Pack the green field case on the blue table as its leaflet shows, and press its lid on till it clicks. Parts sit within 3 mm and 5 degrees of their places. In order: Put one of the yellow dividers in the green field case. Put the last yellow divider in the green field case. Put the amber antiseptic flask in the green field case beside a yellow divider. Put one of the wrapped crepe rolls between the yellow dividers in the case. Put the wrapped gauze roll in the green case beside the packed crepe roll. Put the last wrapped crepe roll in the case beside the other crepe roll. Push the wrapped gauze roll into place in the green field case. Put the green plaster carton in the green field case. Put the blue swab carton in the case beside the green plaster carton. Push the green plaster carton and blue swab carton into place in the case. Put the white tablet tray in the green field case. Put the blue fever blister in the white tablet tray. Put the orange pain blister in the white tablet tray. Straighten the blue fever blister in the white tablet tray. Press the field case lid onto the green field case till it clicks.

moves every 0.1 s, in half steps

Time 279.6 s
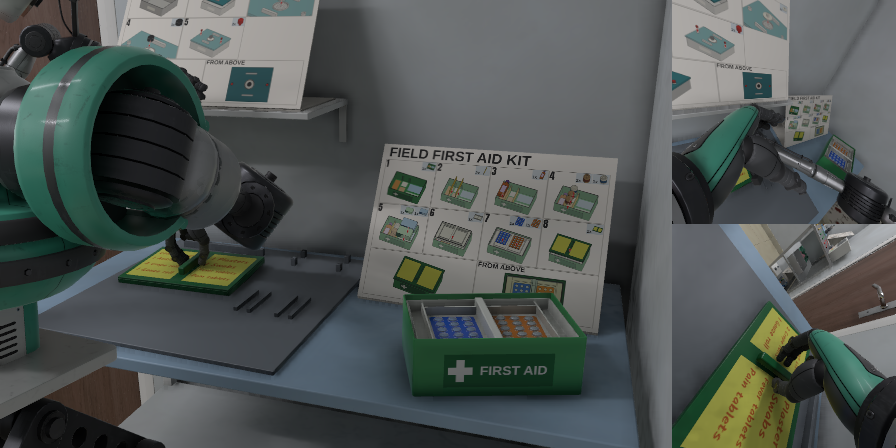C517 R430614572509597524405501532026t515526624i524567625m506567626r490540566l479539559e472560476 L438528528571555456443507418096t515512623i521394624m504394625r487393622l472396602e330565517

Rt500504500i500496500m500494499
Rm500494500
Ri500496500m500496500
Rt500503500i500496500m500495500
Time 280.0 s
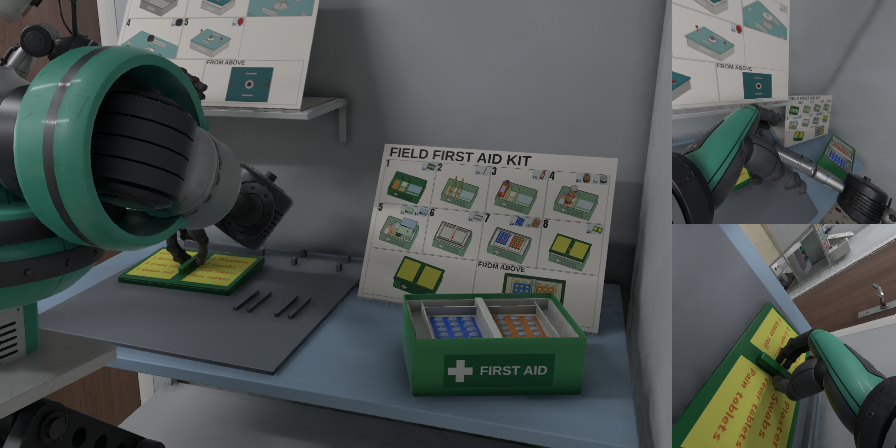C517 R430614572509597524405501532017t515530624i524563625m507561625r490540566l479539559e472560476 L438528528571555456443507418096t515512623i521394624m504394625r487393622l472396602e330565517

Ri500496501m500499500
Rt500503500i500496500m500501500
Rt500503500i499495500
Rt500504501i499493500
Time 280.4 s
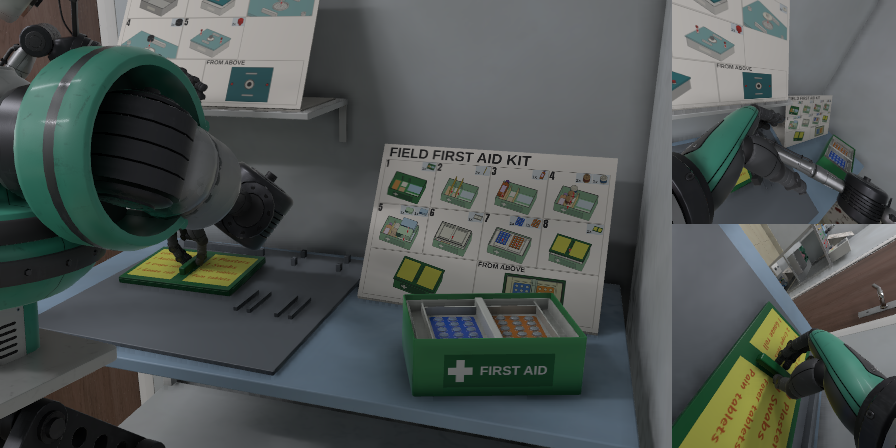C517 R430614572509597524405501532013t515532624i524559626m507561625r490540566l479539559e472560476 L438528528571555456443507418096t515512623i521394624m504394625r487393622l472396602e330565517

Rt500503499i499497499m500497499
Rt501510497i499495498m499494498r500500497l500500498
Rt502517494i498492496m499491497
R501496502t502517494i498491496m499493497r500500497l500500497
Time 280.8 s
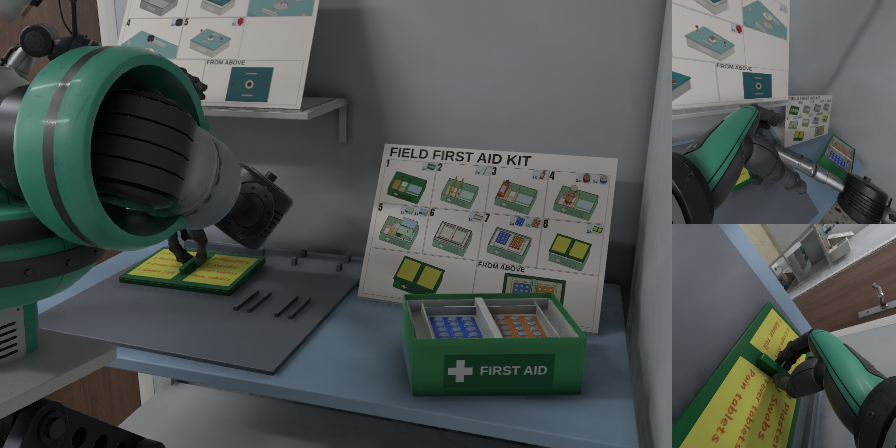C517 R430614572509597524405501532009t515534624i524558626m506558625r490540564l479539558e472560476 L438528528571555456443507418096t515512623i521394624m504394625r487393622l472396602e330565517

R502472504t502518494i498489496m500492497r500500497e511482506
R506448499499498498500r500500497l501500498e523472507
R532442479500492489500t501517494r500500497l501501498e550476495
R558452454499488478500r500500497l500501498
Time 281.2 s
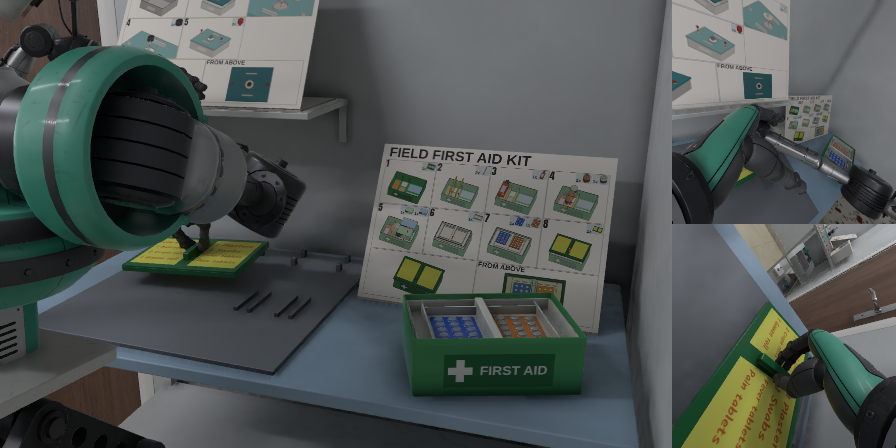C517 R434605570513596525404506528009t515534624i524557626m507558625r490540560l479540555e477556476 L438528528571555456443507418096t515512623i521394624m504394625r487393622l472396602e330565517

R580466438499490474500
R584472434497492475500t502518494r500501497l500500498
R588480432496492477500
R589480434497492479500i498490497l500501498
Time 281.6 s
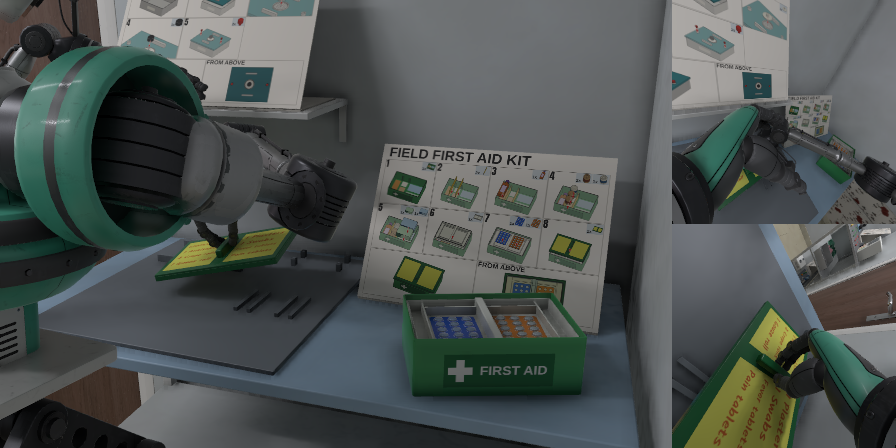C517 R452600557527593525405522523009t515534624i524557626m507558625r491541557l479540553e494556468 L438528528571555456443507418096t515512623i521394624m504394625r487393622l472396602e330565517

R589482434496494482500
R588482432497494484500r499501499l500501499
R588484432496494486500
R590484431497496488500
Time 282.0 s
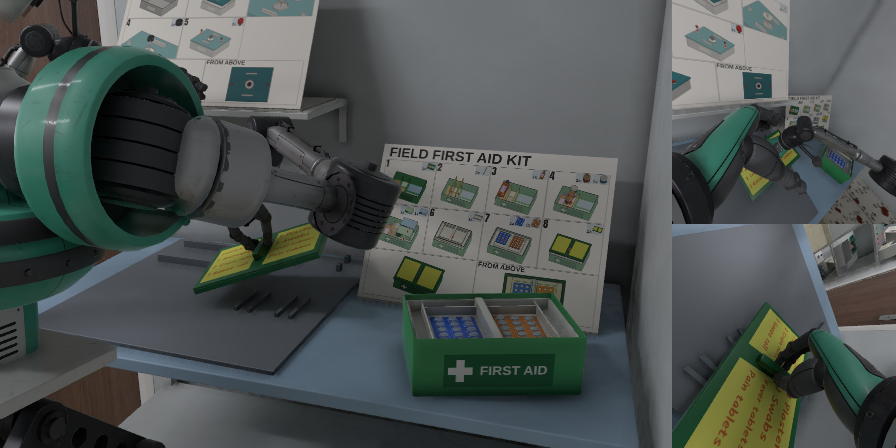C517 R470596543536590526407532518009t515534624i524557626m507558625r490542556l478542552e508554456 L438528528571555456443507418096t515512623i521394624m504394625r487393622l472396602e330565517

R590484433497496493500i498490496r500502499l500500499
R590486433496496495500
R590486433496496495500
R590486433497496497500
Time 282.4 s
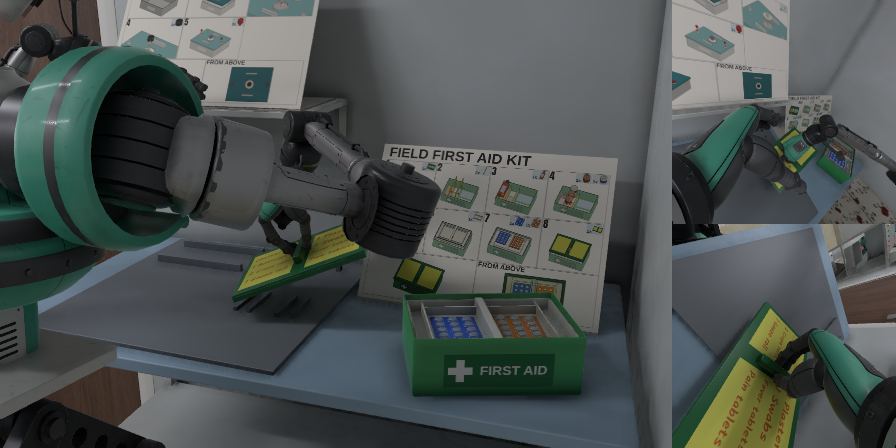C517 R488593529538589525408536515009t515534624i524557626m507558625r490543556l478542551e518552441 L438528528571555456443507418096t515512623i521394624m504394625r487393622l472396602e330565517

R590486433496496502500
R592486432497496503500
R592488432496496506500
R593488434496496506500
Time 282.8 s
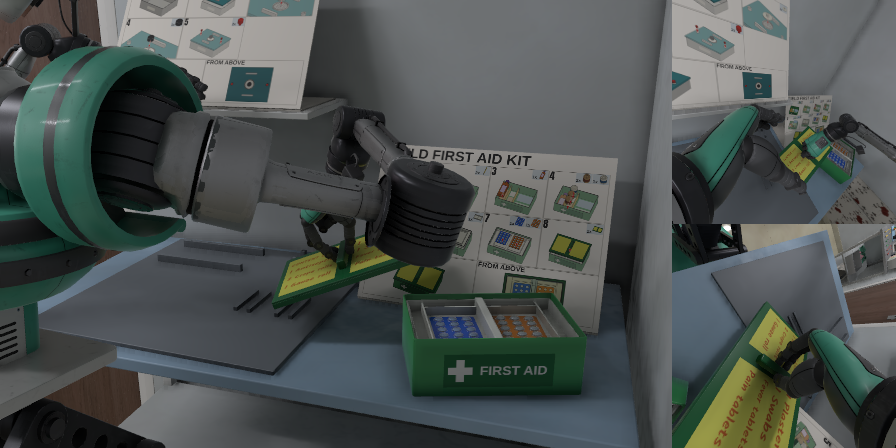C517 R506591516535591525406533512009t515534624i524557626m507558625r490543556l478542551e524548425 L438528528571555456443507418096t515512623i521394624m504394625r487393622l472396602e330565517

R593488434496496511500
R593488434497496512500
R593492434496496515500
R593492434497496517500e505472454
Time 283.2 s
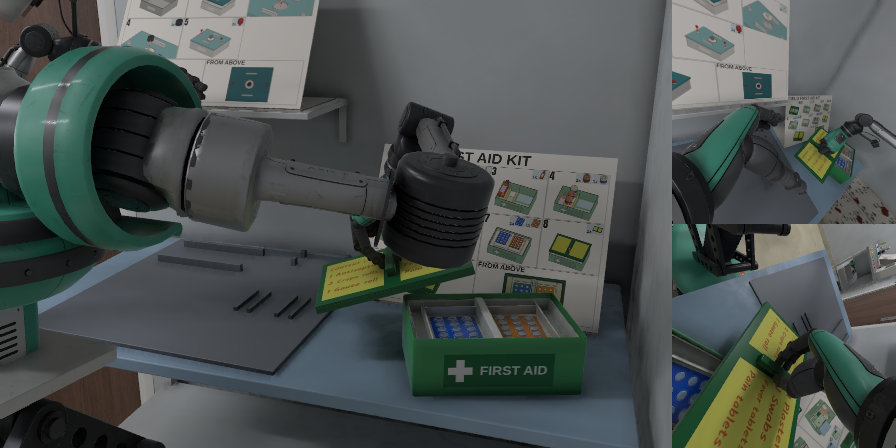C517 R524589502525594524403524508009t515534624i524557626m507558625r490543556l478542551e527544412 L438528528571555456443507418096t515512623i521394624m504394625r487393622l472396602e330565517

R596494435496494520500
R596496435496494521500
R592502437495494524500
R586506442495494524500
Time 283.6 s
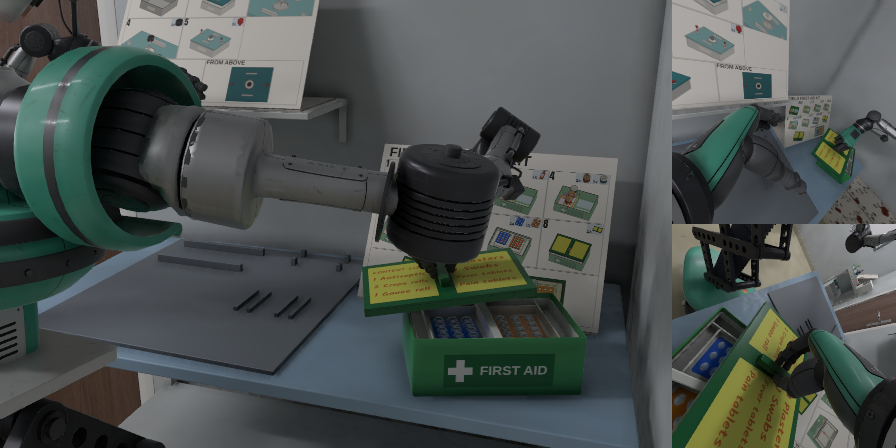C517 R543589489508597523400508504009t515534624i524557626m507558625r490543556l478542551e527541407 L438528528571555456443507418096t515512623i521394624m504394625r487393622l472396602e330565517

R562520457496492520500e500506524
R535530475497494512500
R515522489496496506500
R503510497
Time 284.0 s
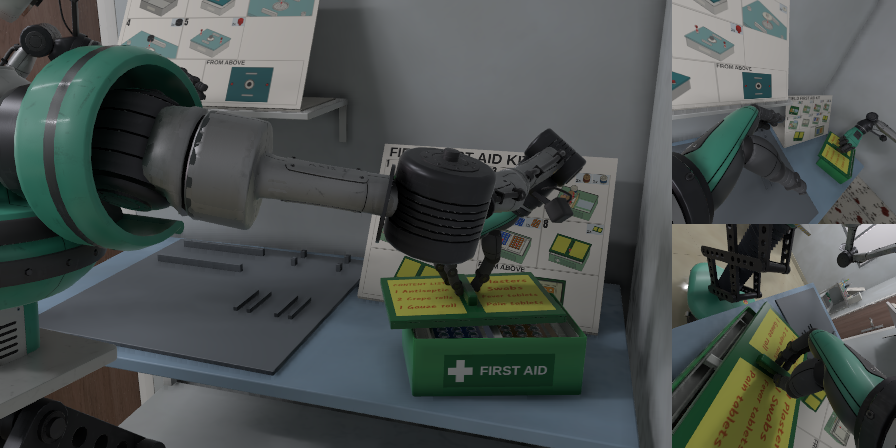C517 R550593484499598521400499500009t515534624i524557626m507558625r490543556l478542551e527542411 L438528528571555456443507418096t515512623i521394624m504394625r487393622l472396602e330565517

hold
hold
hold
R509496491503502501500
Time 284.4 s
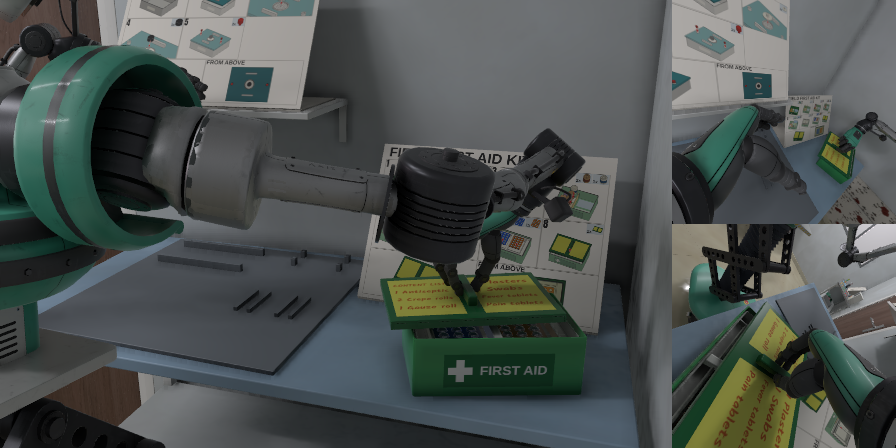C517 R549593484499598521400499500009t515534624i524557626m507558625r490543556l478542551e527542411 L438528528571555456443507418096t515512623i521394624m504394625r487393622l472396602e330565517

R518494486503506503500
R516496486503506503500
R506498493
hold
